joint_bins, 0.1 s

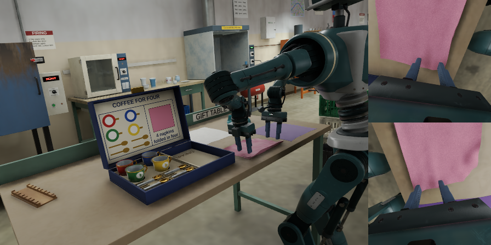R joints 84 15 -115 115 -109 60 17, 301 13 35, 0 15 -99, 100 -2 -1, 44. L joints 70 69 -102 128 -112 64 -28, 303 234 34, -2 -14 -99, -100 1 1, 43. Torso joints 421. Base. Camera -376 1125 449, 75 -62 -24, -66 -75 -10

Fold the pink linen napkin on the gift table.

128 126 128 127 128 129 129 104 127 127 128 127 127 127 128 104 128 128 128 128
